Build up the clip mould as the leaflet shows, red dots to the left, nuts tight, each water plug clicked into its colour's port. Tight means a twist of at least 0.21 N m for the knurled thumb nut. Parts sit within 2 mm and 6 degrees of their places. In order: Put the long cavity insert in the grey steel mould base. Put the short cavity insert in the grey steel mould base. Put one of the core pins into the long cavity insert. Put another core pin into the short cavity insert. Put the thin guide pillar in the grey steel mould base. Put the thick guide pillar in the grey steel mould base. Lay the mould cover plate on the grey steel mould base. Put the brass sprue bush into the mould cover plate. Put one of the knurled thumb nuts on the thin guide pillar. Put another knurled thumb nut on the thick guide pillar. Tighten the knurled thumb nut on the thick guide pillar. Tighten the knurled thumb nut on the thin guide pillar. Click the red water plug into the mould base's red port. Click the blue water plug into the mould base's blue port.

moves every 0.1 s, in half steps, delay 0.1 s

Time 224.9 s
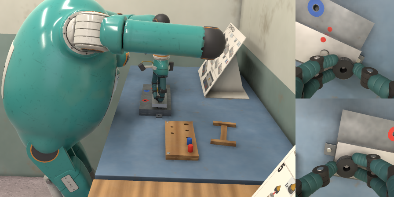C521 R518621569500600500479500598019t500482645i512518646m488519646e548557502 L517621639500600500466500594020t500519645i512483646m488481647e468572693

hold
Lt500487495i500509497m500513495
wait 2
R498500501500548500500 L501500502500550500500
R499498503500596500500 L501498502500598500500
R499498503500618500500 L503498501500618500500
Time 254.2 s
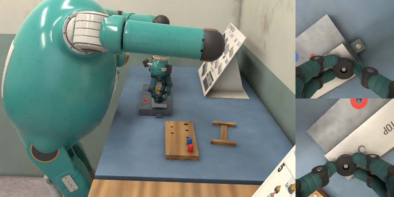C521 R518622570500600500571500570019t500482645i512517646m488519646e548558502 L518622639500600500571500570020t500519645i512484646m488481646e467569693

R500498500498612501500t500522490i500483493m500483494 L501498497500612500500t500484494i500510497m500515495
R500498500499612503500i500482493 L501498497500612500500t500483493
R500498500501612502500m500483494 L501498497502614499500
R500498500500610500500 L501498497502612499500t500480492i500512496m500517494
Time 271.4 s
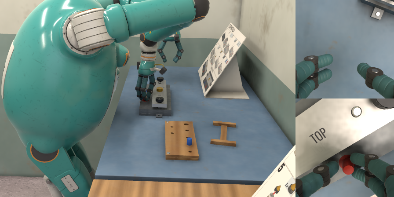C521 R505628590497600497448496415017t500482645i512516646m488517647e540535536 L530610670500600500403500476034t500526645i512476646m488475646e461550697

R500496500
R500476500
R504452494500502500500t500498500i500502500m500502500
R515442466499512498500
R527444432499522498500m500502500e512446423
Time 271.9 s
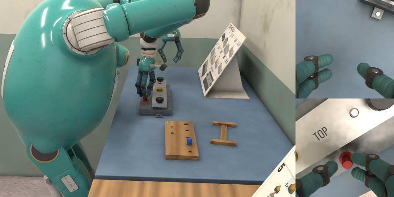C521 R506622590497600497447496415019t500481646i512517646m488517647e541532534 L530610670500600500403500476034t500526645i512476646m488475646e461550697

R538464399499532498500e517456392
R546488380499540498500e516474372
R549500372499542498500e508484361
R548502370499542498500e496488353
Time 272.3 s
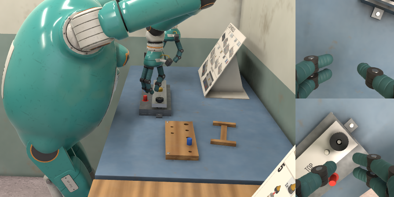C521 R513615570498600498430497429022t500480646i512519646m488519647e544523513 L530609670500600500403500476034t500526645i512476646m488475646e461550697

R548500370499542498500e479488350
R548500370499544498500e464496347
R549500372499544498500e448500350
R549500372499542498500e431506353
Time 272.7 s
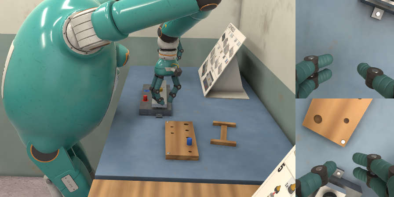C521 R523615543499600499411499454022t500480646i512519646m488519647e540521480 L530610670500600500403500476034t500526645i512476646m488475646e461550697

R551498371499542498500e414510359
R549502372499542498500e406518374
R546508380499540498500e410518401
R540522394497536499500e429520430
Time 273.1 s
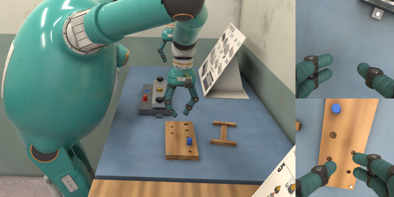C521 R532615519499600500402499481022t500480646i512519646m488519647e522523450 L530610670500600500403500476034t500526645i512476646m488475646e461550697

R525536432499522498500e465518468
R510546471499510498500
R505530493
hold
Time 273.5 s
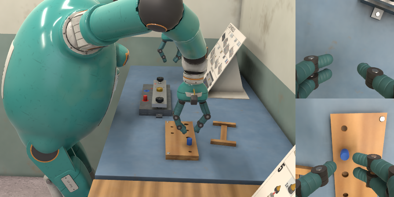C521 R539622500500600501400500502022t500480646i512519646m488519647e513527440 L530609670500600500403500476034t500526645i512476646m488475646e461550697

R500500500
hold
hold
hold
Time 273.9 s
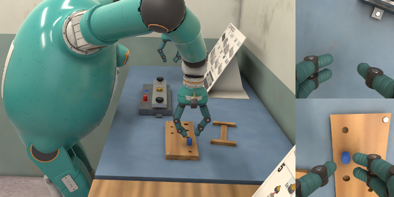C521 R539623500500600500400500503022t500480646i512519646m488519647e513527441 L530610670500600500403500476034t500526645i512476646m488475646e461550697

R500514500
R500528500
R500532500
R500526500
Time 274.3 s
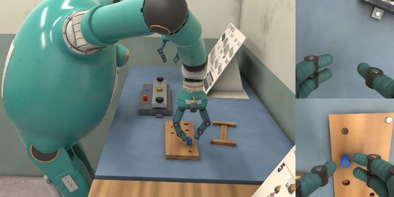C521 R539627500500600500400500503022t500480646i512519646m488519647e515528441 L530610670500600500403500476034t500526645i512476646m488475646e461550697

R500514500
hold
R500500500
Rt500505500i500497500m500496500
Ri500496500m500495500
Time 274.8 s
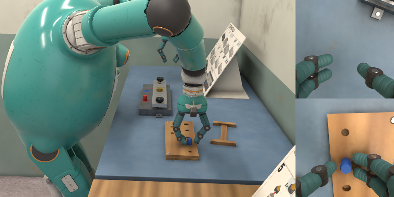C521 R539630499500600500400500503022t500480646i512519646m488519647e517530442 L530610670500600500403500476034t500526645i512476646m488475646e461550697

Rt500506500i500496500m500495500
Rt500506500i500496500m500495500
Ri500496500m500495500
Ri500496501
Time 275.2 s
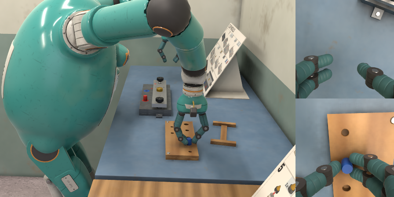C521 R539630499500600500400500503010t500487646i512514646m488513647e517530442 L530610670500600500403500476034t500526645i512476646m488475646e461550697

Rt500504498i500498499m500497498
Rt500511495i500495497m500493496
Rt500513494i500493496m500491496
Rt500510495i500494497m500492497
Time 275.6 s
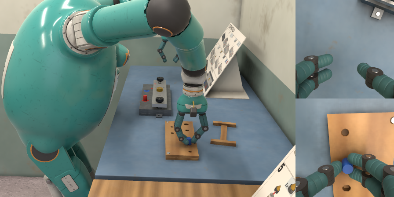C521 R539630499500600500400500503006t500489645i512512646m488512646e516530442 L530610670500600500403500476034t500526645i512476646m488475646e461550697

Rt500508497i500495499
hold
Ri500494498
hold
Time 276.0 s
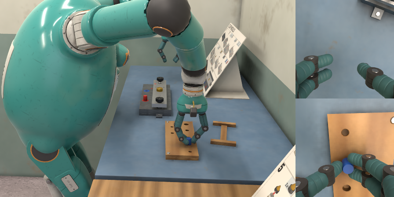C521 R539630499500600500400500503006t500489645i512512646m488512646e516530442 L530610670500600500403500476034t500526645i512476646m488475646e461550697

hold
R500478500i500496498m500494498
R499452503500498500500t500507497
R497428517500494500500
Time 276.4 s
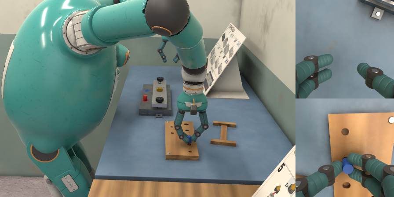C521 R539626500500600500400500502006t500489645i512512646m488512646e516529442 L530610670500600500403500476034t500526645i512476646m488475646e461550697

R490418540498486501500
R481438576498472501500t500508497m500493498e538468542
R472468607498460501500t500509496i500494498m500492497e575464582
R466490623498454501500t500508497i500495499m500493498
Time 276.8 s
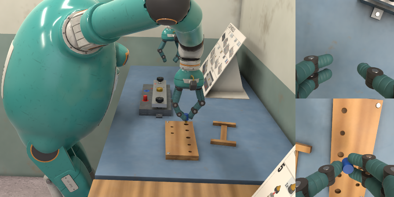C521 R536612511501600500401500487006t500490645i512512646m488512646e516524444 L530609670500600500403500476034t500526645i512476646m488475646e461550697

R463498627498454501500t500507497
R463498627498454501500m500494498
R463500627499454503500i500495498m500493497e564490642
R465502626501452502500e546490642
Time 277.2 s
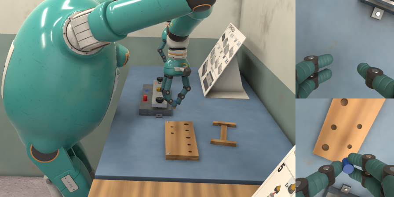C521 R530611535501600497409499458006t500490645i512512646m488512647e535520470 L530610670500600500403500476034t500526645i512476646m488475646e461550697

R465500626501452502500t500508496i500494497m500492497
R464500624499454503500i500495498
R465500626498454501500t500505498i500497499m500495498
R465500626500454500500t500506498i500496499
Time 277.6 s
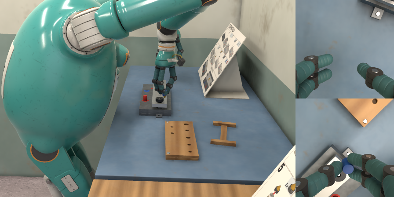C521 R522611565500600495432497427005t500489645i512512646m488512646e543519501 L530610670499600500403500476034t500526645i512476646m488475646e461550697

R465500626501454502500t500507497m500494497e485516625
R464500624499454503500t500508496i500495498m500493497
R464500624499454503500t500509496i500494497m500492497
R464502624499454503500t500510496i500493497m500491497
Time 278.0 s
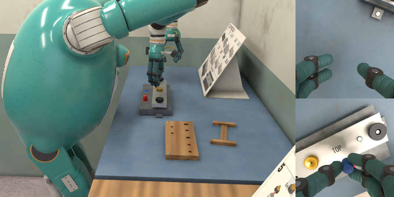C521 R514611592501600494461495408005t500489645i512512646m488512646e540523529 L530610670500600500403500476034t500526645i512476646m488475646e461550697

R468504622501454502500t500511495i500493497
R471520605500460500500i500492497m500490496
R476538583500468500500
R486548549502482499500
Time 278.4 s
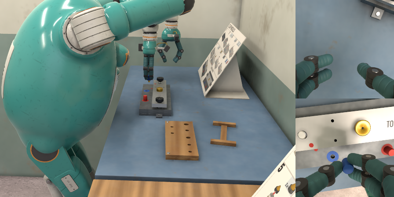C521 R508613614501600493489493401005t500490645i512512646m488512646e531532551 L530610671500600500403500476034t500526645i512476646m488475646e461550697

R496548520502492499500
R502530504t500509496i500494498m500492497
Rt500507497i500496498m500494498
hold
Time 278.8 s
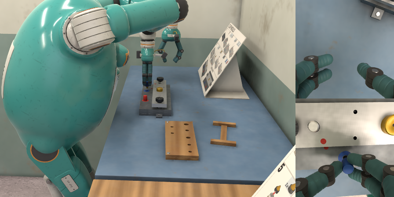C521 R506622620501600493498493400005t500490645i512512646m488512646e527540558 L530610670500600500403500476034t500526645i512476646m488475646e461550697

L500500500
Ri500495498
hold
R500502500501500502500
R498510501504500503500
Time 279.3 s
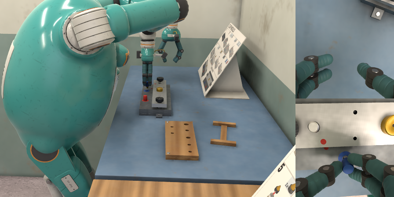C521 R506622620501600493498493400005t500490645i512512646m488512646e527539558 L530610670500600500403500476034t500526645i512476646m488475646e461550697

R496520500506500504500
R497520499505500502500
R500518500
R500516500t500508497m500492497
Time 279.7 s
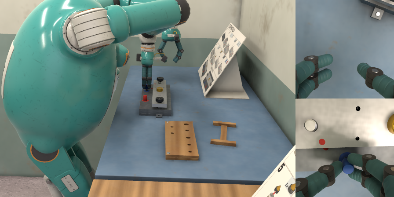C521 R506625620500600496498496400005t500490645i512512645m488512646e528541557 L530610670500600500403500476034t500526645i512476646m488475646e461550697

R500518500i500494498
R500522500t500510496i500493498m500491497
R499524498t500512495i500492498m500490497
Rt500512494i500491497m500490496
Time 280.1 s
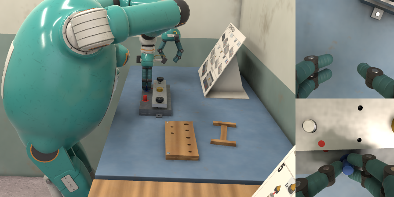C521 R506627621500600497498497400004t500490645i512512645m488511646e528543557 L530610670500600500403500476034t500526645i512476646m488475646e461550697

Rt500513494
R499504498
R499494498
R499494498t500514494i500490497m500489496
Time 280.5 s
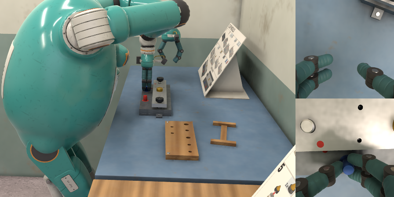C521 R506628621500600497498497400004t500491644i512512645m488511646e528543557 L530610670499600500403500476034t500526645i512476646m488475646e461550697

hold
Rt500513494m500490496
Rt500512494i500492496m500491496
Rt500511495i500493497m500492497
Rt500510495i500494497m500493497
Rt500507497i500495498m500495498
Rt500502499i500498499m500498499
R500496500t500499500i500501500m500501500
Rt500498500i500502500m500502500
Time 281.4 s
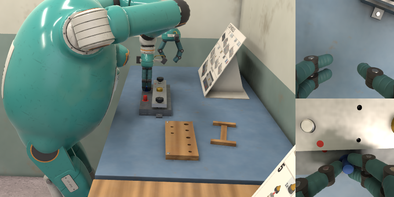C521 R506628620500600496498496400006t500489645i512512646m488511646e528543557 L530610670500600500403500476034t500526645i512476646m488475646e461550697

Rt500497500i500503500m500503500
Rt500497500i500504500m500504500
hold
Rt500498500
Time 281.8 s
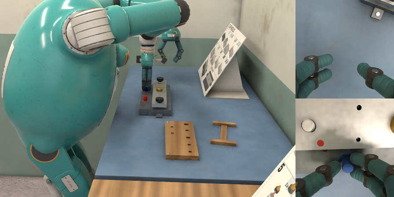C521 R506627620500600496498496400012t500486645i512515646m488515647e528542557 L530610670500600500403500476034t500526645i512476646m488475646e461550697

Rt500497500i500499500
Ri500499500
hold
hold
R500474500500502500500t500491500i500509500m500508500
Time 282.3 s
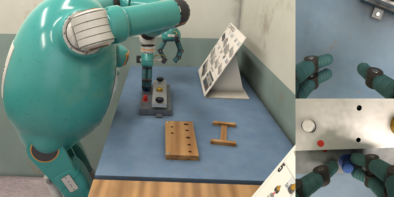C521 R506627620500600496498496400017t500482645i512516646m488516647e528542557 L530610670500600500403500476034t500526645i512476646m488475646e461550697

R500446500502504499500t500483500i500517500m500517500
R502416499502504499500m500515500
R502400499503506501500i500509500
R502390499503506501500t500497500
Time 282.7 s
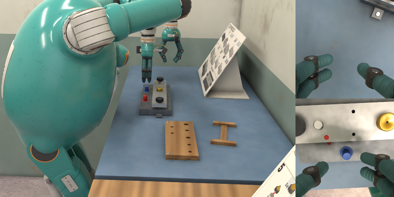C521 R506614621500600498495498400047t500467646i512531646m488531647e529536555 L530610670500600500403500476034t500526645i512476646m488475646e461550697

R502394499502506499500
R502408499502506499500e491444486
R500430500
R500462500500502500500
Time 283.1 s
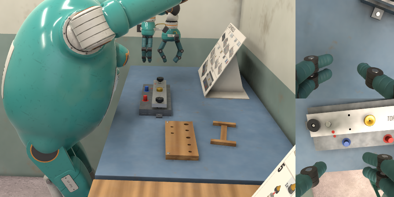C521 R506593620500600500491500400050t500466646i512532646m488533647e528523551 L530610670499600500403500476034t500526645i512476646m488475646e461550697

hold
hold
hold
R500500500
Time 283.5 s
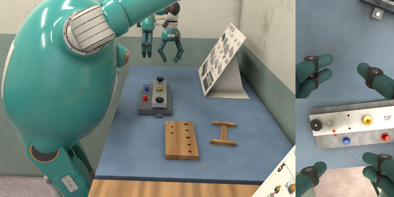C521 R506590620500600500490500400050t500466646i512532646m488533647e528521550 L530610670500600500403500476034t500526645i512476646m488475646e461550697

hold
hold
hold
hold
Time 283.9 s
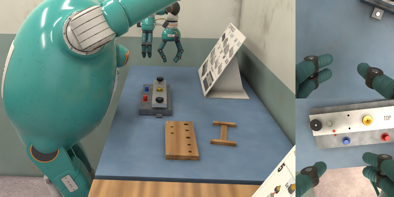C521 R506590620500600500490500400050t500466646i512532646m488533647e528521550 L530610670500600500403500476034t500526645i512476646m488475646e461550697

hold
hold
hold
hold
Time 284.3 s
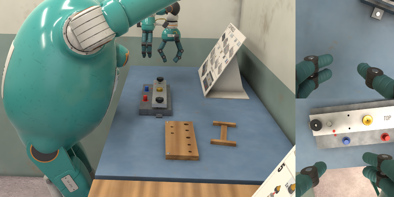C521 R506590620500600500490500400050t500466646i512532646m488533647e528521550 L530610670500600500403500476034t500526645i512476646m488475646e461550697

done
